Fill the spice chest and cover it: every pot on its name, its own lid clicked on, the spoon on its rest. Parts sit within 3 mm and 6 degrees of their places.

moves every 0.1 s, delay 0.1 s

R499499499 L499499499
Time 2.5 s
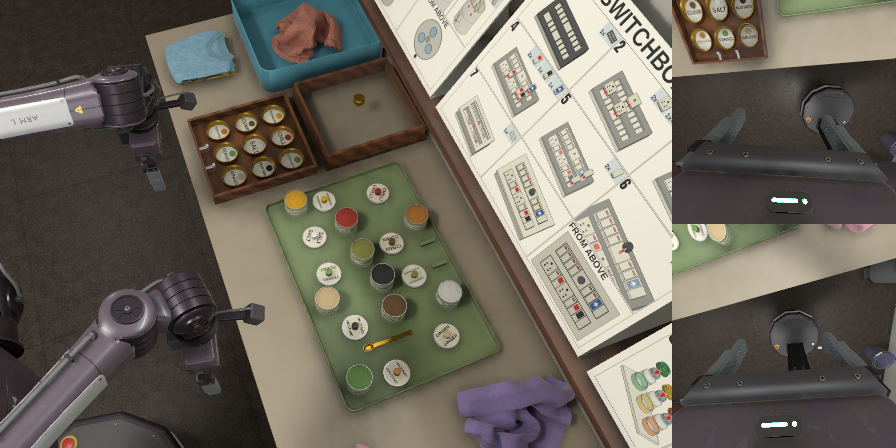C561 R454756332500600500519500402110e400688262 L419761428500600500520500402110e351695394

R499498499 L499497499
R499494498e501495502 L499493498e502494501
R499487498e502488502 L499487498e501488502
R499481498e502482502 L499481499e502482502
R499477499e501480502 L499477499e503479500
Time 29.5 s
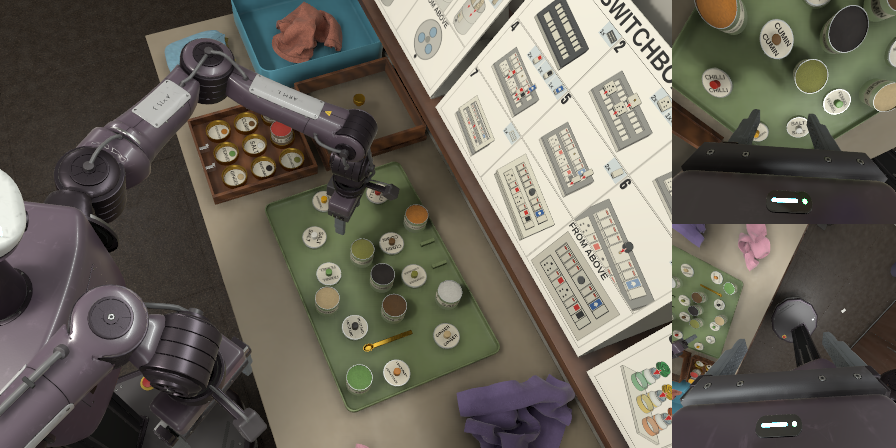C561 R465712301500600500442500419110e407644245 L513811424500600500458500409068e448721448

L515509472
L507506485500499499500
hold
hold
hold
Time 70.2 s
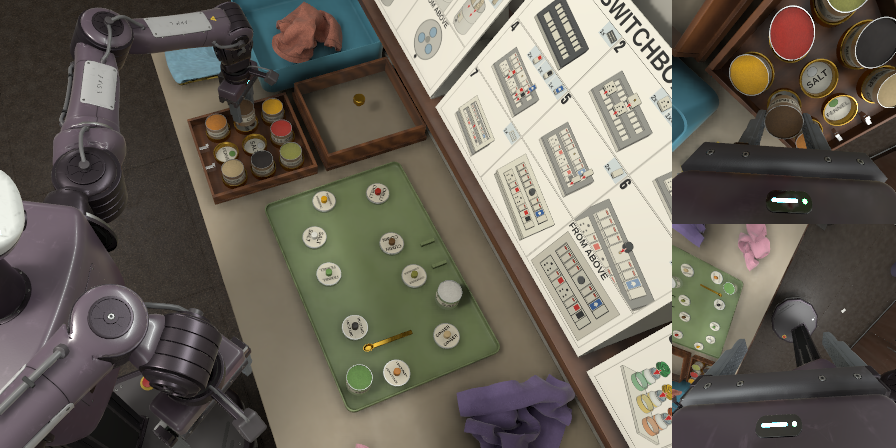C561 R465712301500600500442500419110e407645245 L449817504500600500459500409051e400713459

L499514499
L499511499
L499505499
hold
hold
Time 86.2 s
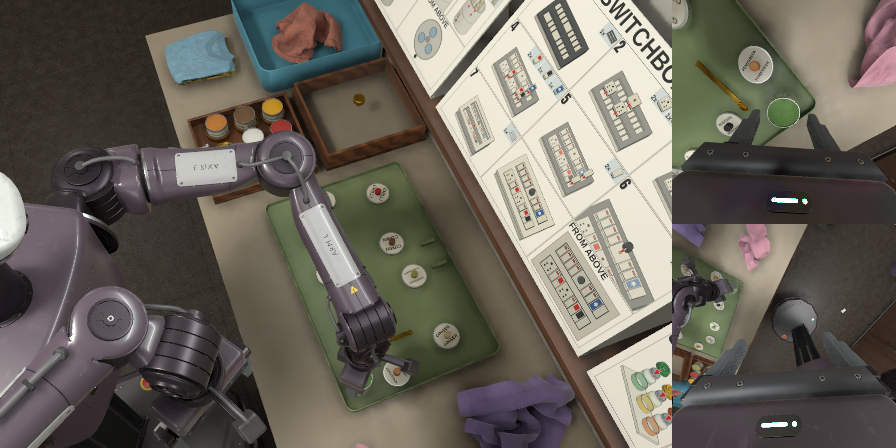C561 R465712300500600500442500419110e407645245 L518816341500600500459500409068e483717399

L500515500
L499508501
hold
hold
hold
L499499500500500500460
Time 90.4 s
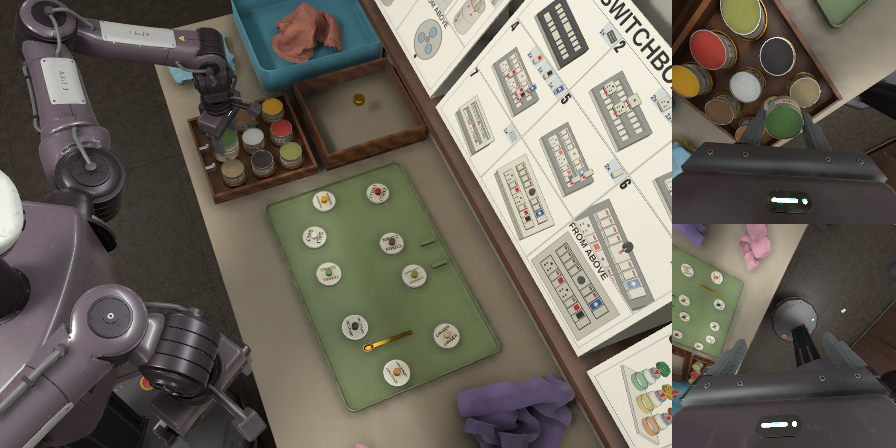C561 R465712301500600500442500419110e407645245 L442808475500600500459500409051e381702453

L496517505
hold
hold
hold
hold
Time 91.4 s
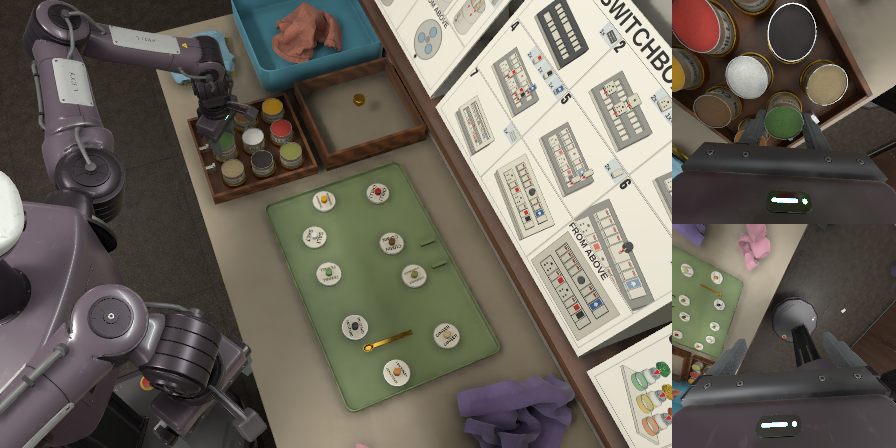C561 R465712301500600500442500419110e407645245 L439820481500600500459500409051e385705455

L499506499
hold
hold
hold
L499500499500500500517
hold
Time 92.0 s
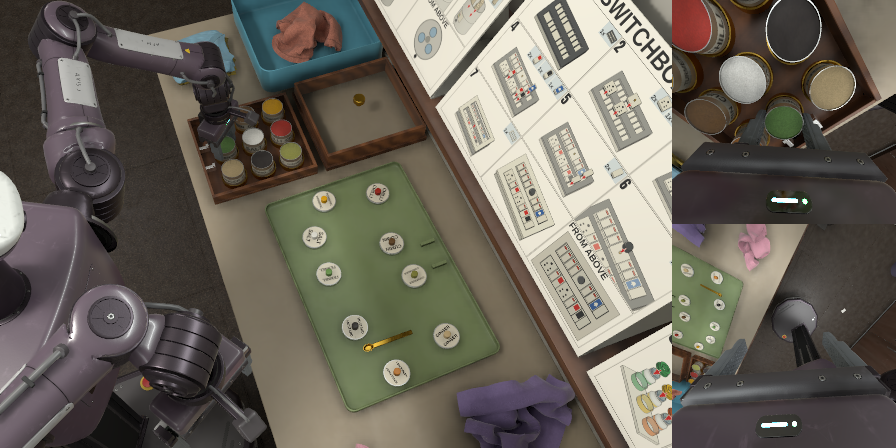C561 R465712301500600500442500419110e407645245 L439823481500600500459500409051e386706456

hold
hold
hold
hold
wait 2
L501484498500500500462
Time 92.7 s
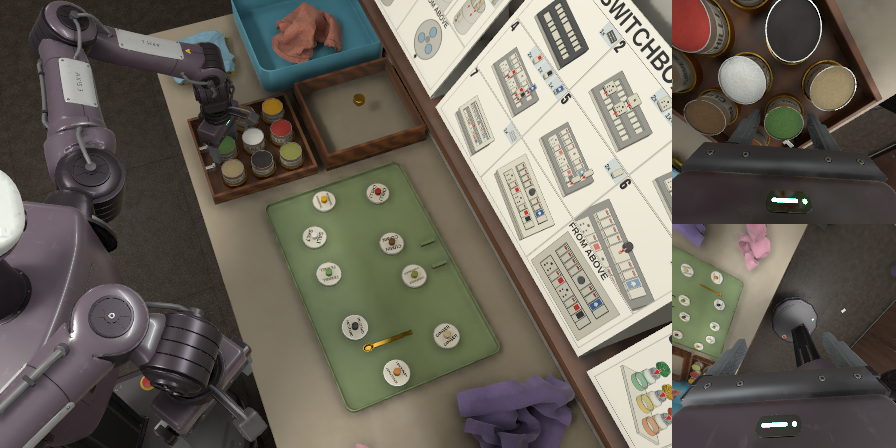C561 R465712301500600499442500419110e407645245 L439823481500600500459500409068e386706456

L507471495
L522473486
L538482478
L547491474e527511509
L549496473e533514509
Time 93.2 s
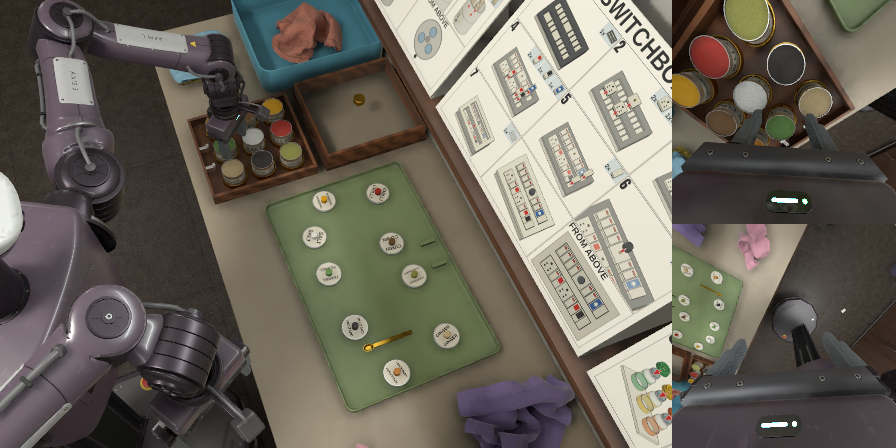C561 R465712300500600500442500419110e407645245 L448813476500600500459500409056e388705456

L548498473
L547499473
L546501473
L547502473
L547505473
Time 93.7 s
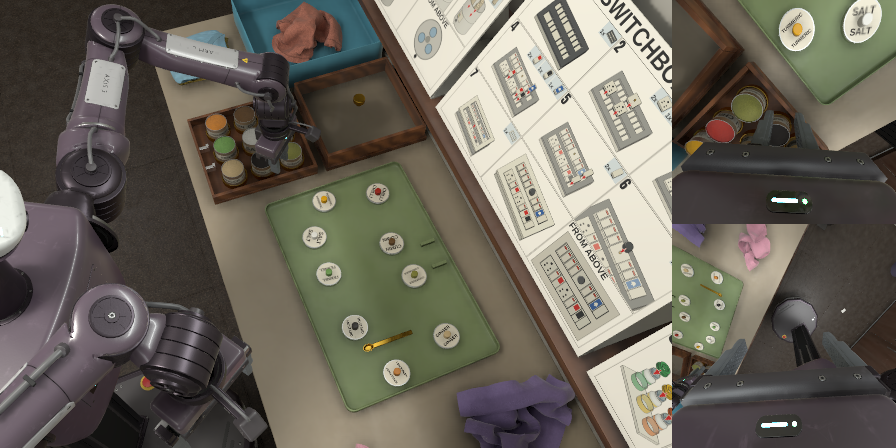C561 R465712301500600500442500419110e407645246 L476812461500600500459500409030e409712459

L545509474
L537513479
L527514484e532506492
L513508491
hold
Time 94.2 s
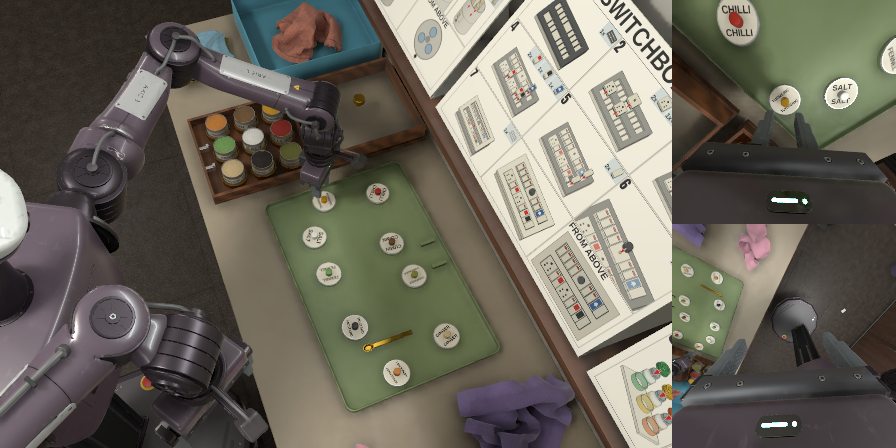C561 R466712301500600500442500419110e407645245 L498819449499600500459500409030e431718456

hold
hold
L499511500
L499523500
L499522499
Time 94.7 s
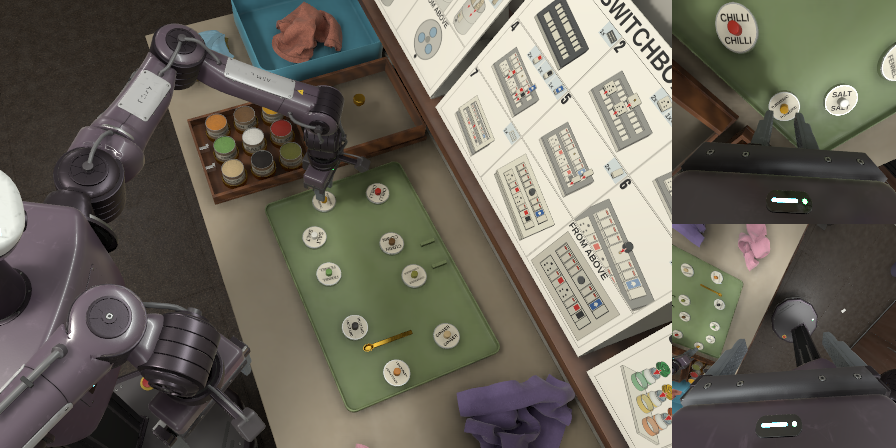C561 R465712301500600500442500419110e407645245 L499821449500600500459500409030e433718455

L500515499
L499507499
L498501499
hold
hold
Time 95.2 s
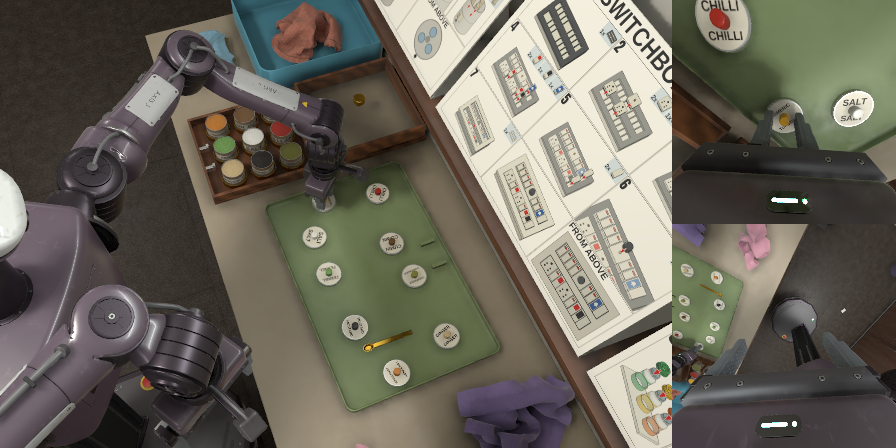C561 R466712301500600500442500419110e407645245 L499829449500600500459500409030e436720454

L499499499500500500470
hold
hold
hold
hold
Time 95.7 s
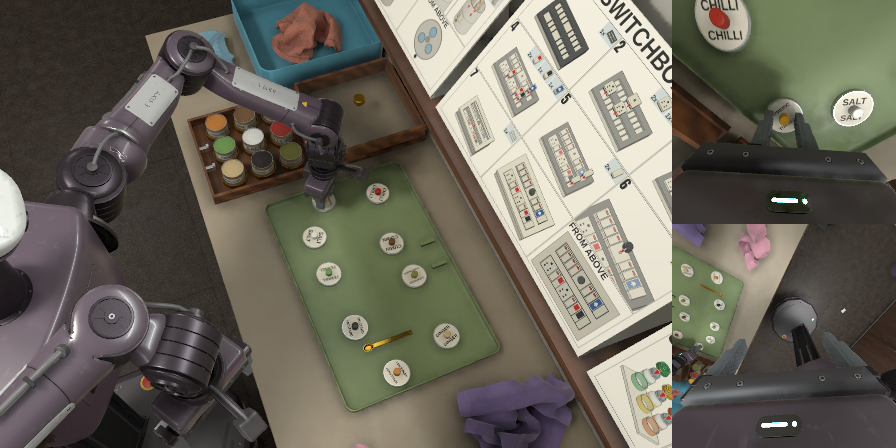C561 R465712301500600500442500419110e407645245 L499829449500600500459500409030e435720454

hold
L498497501
L496487506
L493477512499500500500
L487473522497500501500
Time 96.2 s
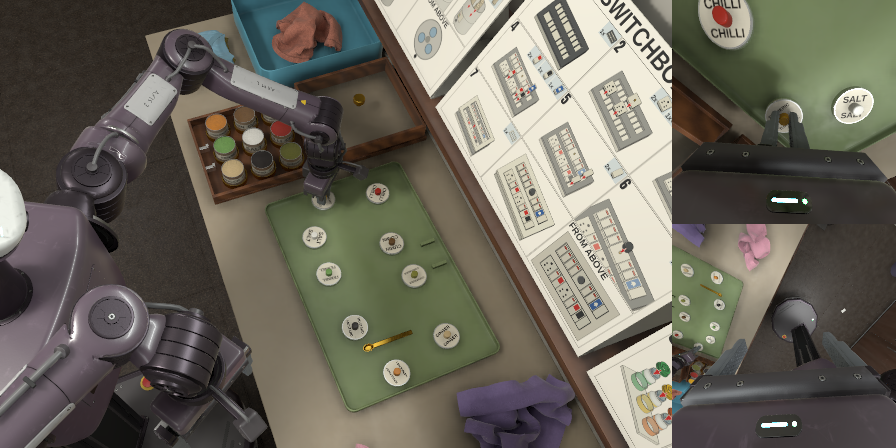C561 R466712301500600500442500419110e407645245 L498826450500600500459500409014e434720455

L482473531496500502500
L480476536496500502500
L480479538497500502500
L479482539497500502500
L478484540496500501500
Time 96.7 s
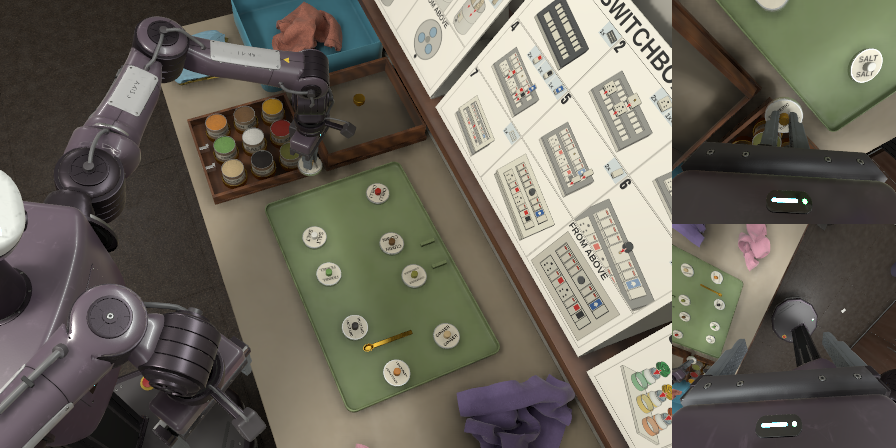C561 R465712301500600500442500419110e407645245 L489813467497600494459493409014e424716458

L477488541497500501500
L477492541497500502500
L478497541497500502500
L479500539497500502500
L483501529498500501500
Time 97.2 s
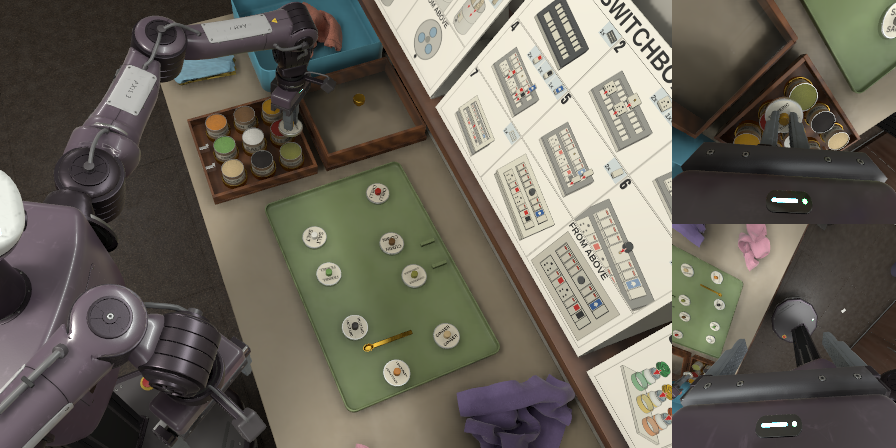C561 R465712301500600500442500419110e407645245 L478808490494599486459485410014e426716458

L488502520499500501500e528507490
L489502515499500501500e533509488
L491500515e538517483
L490501516500499500500e532522481
L491502519500500500500e517518488
